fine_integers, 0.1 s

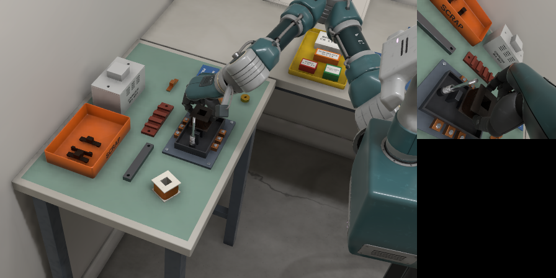R 465 -221 85, -3 -23 -97, 99 -16 1, 25, tips 15 18 124, 15 73 125, 6 44 67, -10 40 59, -21 39 54. Base. Camera 294 740 977, 11 -70 -71, -97 -22 7
46488,-22138,8458,22640,19203,-2570,2466,1526,1843,12433,1495,7254,12532,647,4364,6674,-971,3967,5891,-2101,3926,5369,0,0,0

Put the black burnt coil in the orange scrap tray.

47983,-21783,12215,22628,19216,-2589,984,1631,3951,12010,1716,5236,12031,647,4364,6450,-975,4083,5669,-2072,3959,5227,-1,-1,-4
